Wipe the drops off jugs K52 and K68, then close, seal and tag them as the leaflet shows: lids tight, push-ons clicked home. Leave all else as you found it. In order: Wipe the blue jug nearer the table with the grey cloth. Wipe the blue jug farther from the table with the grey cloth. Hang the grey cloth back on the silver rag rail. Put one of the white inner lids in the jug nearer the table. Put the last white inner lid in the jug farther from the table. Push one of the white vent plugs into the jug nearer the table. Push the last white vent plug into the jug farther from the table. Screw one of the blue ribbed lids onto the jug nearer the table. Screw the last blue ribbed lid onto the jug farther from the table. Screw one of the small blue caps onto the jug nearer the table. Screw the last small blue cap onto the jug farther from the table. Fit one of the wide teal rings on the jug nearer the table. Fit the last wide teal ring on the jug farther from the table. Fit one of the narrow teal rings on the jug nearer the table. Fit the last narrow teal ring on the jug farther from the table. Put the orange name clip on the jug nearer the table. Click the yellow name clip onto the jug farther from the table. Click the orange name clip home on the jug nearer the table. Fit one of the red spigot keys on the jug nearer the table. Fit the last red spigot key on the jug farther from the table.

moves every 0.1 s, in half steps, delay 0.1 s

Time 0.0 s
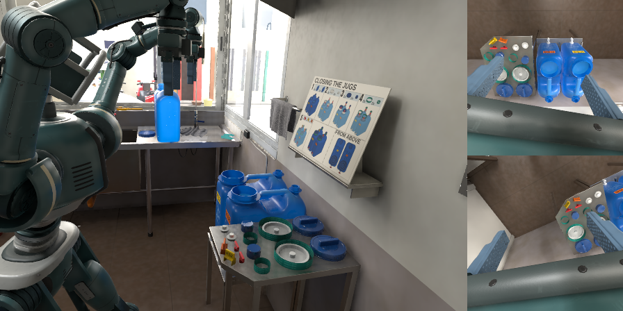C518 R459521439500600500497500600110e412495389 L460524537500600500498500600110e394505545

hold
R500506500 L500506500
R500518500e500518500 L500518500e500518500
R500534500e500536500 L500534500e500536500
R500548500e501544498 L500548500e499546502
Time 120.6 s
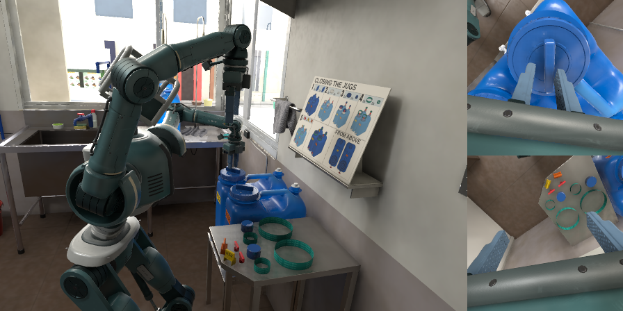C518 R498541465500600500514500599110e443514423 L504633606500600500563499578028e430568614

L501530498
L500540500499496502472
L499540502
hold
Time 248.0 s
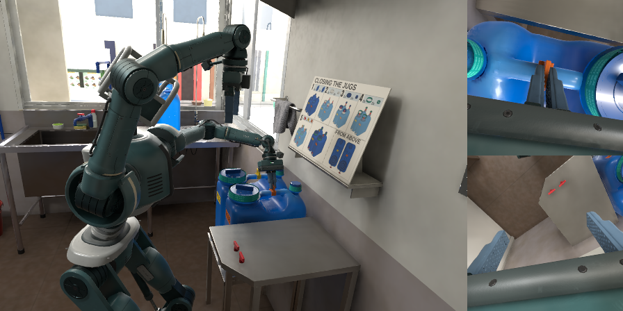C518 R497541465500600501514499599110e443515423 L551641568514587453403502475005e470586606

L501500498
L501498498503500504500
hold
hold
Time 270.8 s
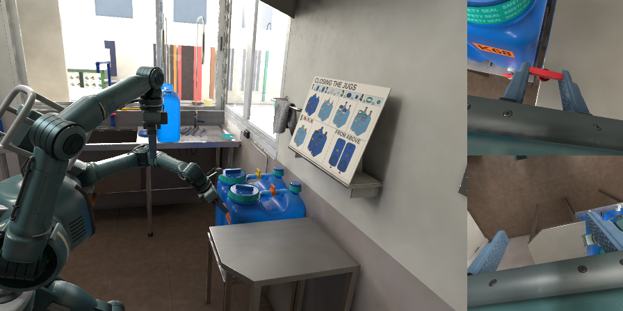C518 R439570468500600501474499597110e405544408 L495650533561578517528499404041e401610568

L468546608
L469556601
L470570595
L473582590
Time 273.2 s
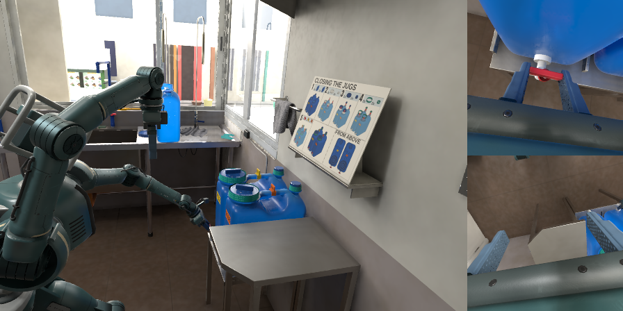C518 R439570468500600501474500597110e405544408 L481720601562577517526500403041e385639576

L505526503
L497532501
L496530498
L489534494
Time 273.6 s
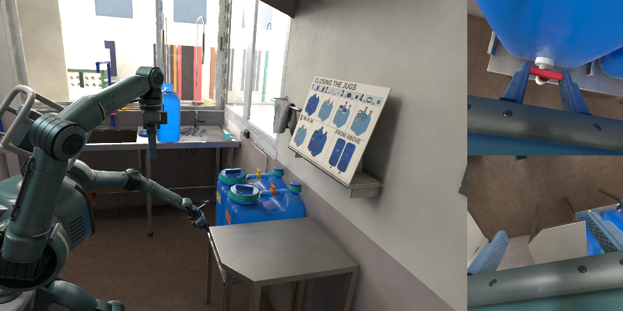C518 R438570468500600501474499597110e405544408 L482724602563576517526500404041e387643574

L485536494
L485536494
hold
L489522494
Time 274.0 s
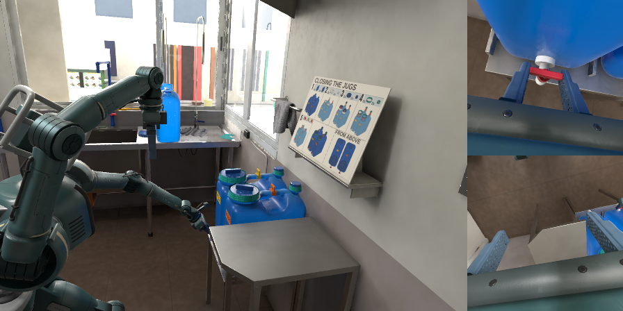C518 R438570468500600501474499597110e405544408 L482726602564575518527500404041e386645573

L494514495
L497506496
L501500498
hold
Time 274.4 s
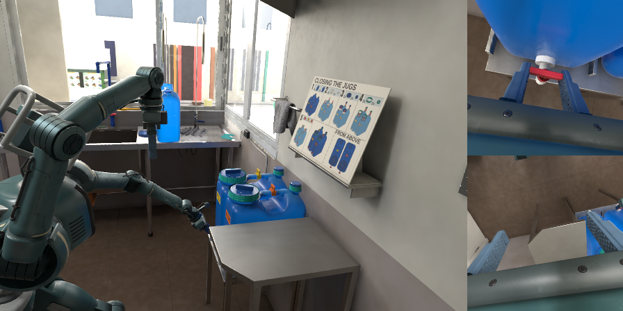C518 R439570468500600501474500597110e405545408 L482726602562577517526500404041e387644573

L501498498
hold
hold
L501498498500502500511
hold
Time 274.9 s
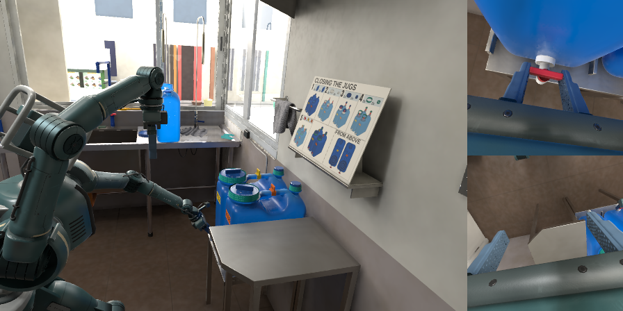C518 R439570468500600500474500597110e405545408 L482726602562577517526500403041e387644573

hold
hold
L494492499e495484509
L482478495e482462522
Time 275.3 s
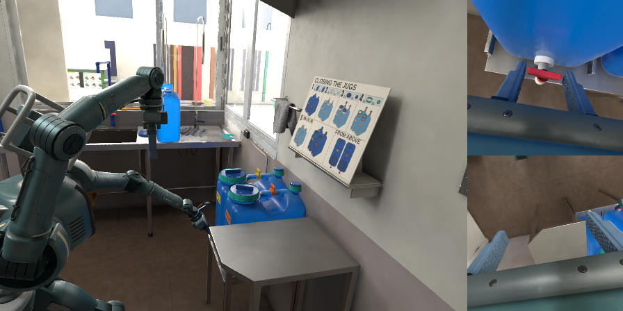C518 R439570468500600500474500597110e405545408 L481725601562577516525500403052e387643574

L467460494e465452536
L457450491
L458450489
L467460490
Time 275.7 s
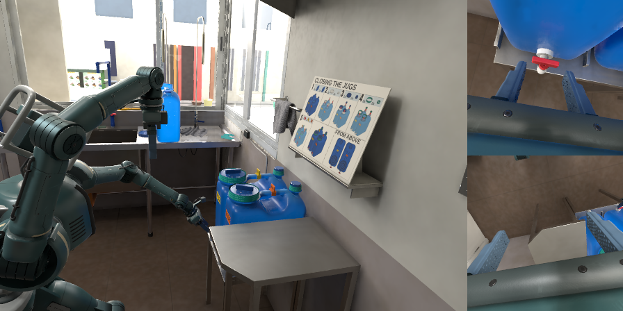C518 R438570468500600501474500597110e405544408 L474716599562577517526500403052e377633581

L479474493
hold
hold
hold
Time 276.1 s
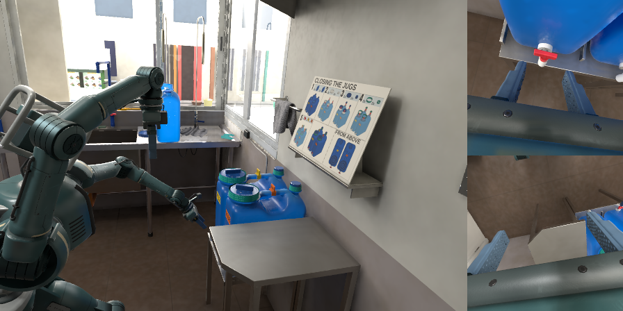C518 R439570468500600501474500597110e405544408 L471712599562577516526500403052e373631583

hold
hold
hold
hold
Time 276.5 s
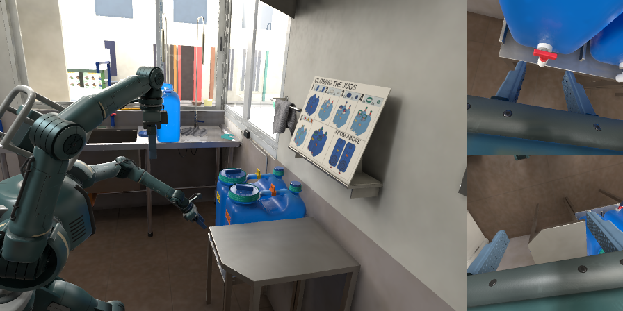C518 R439570468500600501474500597110e405544408 L471712599562577516526500403052e373631583

hold
hold
hold
hold
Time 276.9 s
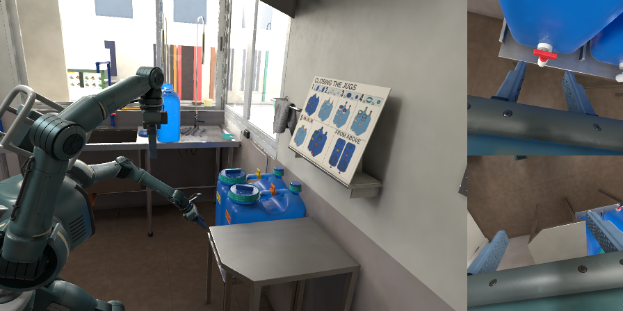C518 R439570468500600501474500597110e405544408 L471712599562577516525500403052e373631583

done
